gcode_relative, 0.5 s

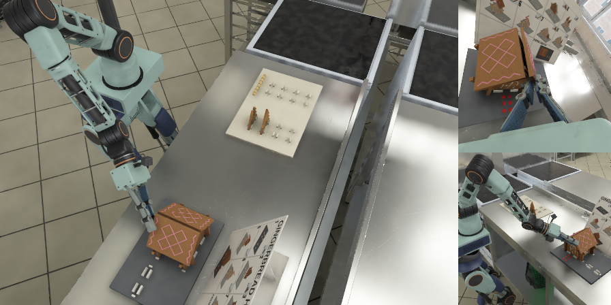R 426 -449 135, 68 -53 -52, -1 -70 71, 7. Base. Camera 804 -742 1092, -24 52 -82, 91 42 0

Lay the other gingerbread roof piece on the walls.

G91 G1 X0.3 Y-0.3 Z-7.1 A0.0 B0.0 C0.0 S0.0
